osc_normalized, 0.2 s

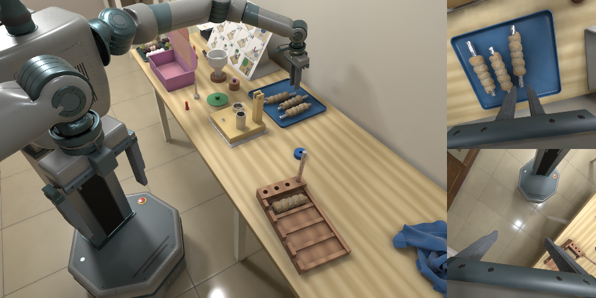R 496 -164 397, 0 0 -100, 0 100 0, 128. L 453 838 71, 6 8 -99, -83 56 0, 26. Base. Camera 857 -304 872, -41 56 -72, 83 56 -3

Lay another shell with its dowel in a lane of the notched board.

[0.000, 0.000, 0.000, 0.000, 0.000, 0.000, -1.00, 0.011, 0.005, -0.155, 0.010, 0.004, -0.015, 0.59, 0.000, 0.000, 0.000]
